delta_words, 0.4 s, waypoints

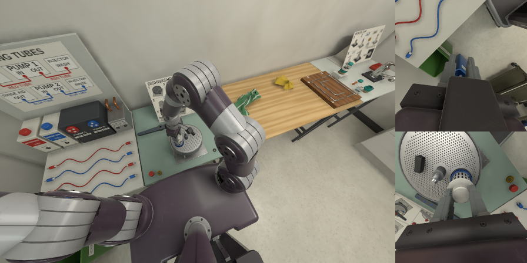R -113 652 350, 1 100 0, -29 0 -96, 33. L -545 605 3, 1 100 0, 86 -1 -52, 23. Base. Camera 1691, 0 86 51, 100 0 0

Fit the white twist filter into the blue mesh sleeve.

R down 11 close 32 L right 0 B500500500
